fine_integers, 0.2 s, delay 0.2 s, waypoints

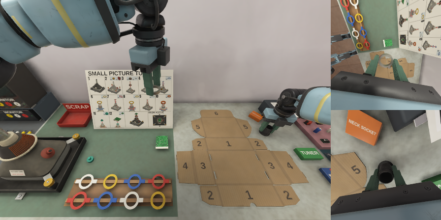R 592 -519 26, -1 0 -100, -25 -97 0, 35. L 517 33 338, 0 0 -100, 93 -37 0, 39. Base. Head 0 44. Camera 196 -1 554, 72 0 -70, -1 -100 0
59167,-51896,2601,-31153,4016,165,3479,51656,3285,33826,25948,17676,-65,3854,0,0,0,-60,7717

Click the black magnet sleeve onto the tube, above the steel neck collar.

58203,-45890,8601,-31288,-1830,45,2246,51727,3298,33902,25946,17675,-62,2742,-3,-1,-1,-62,7714
